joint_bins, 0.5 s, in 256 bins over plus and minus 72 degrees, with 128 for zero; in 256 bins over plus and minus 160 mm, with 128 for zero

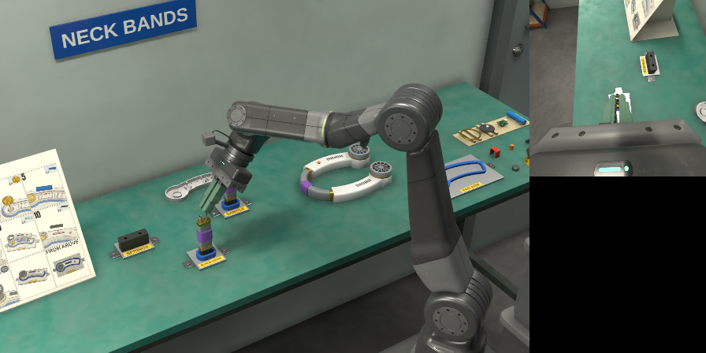R joints -32 27 70 33 66 -67, 512 350 949, 1 59 -80, 100 -1 0, 5. Torso joints 271. Base. Camera -733 936 1974, 71 -42 -57, -51 -86 0

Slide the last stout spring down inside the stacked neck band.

128 130 131 129 124 125 0 128 128 128 128
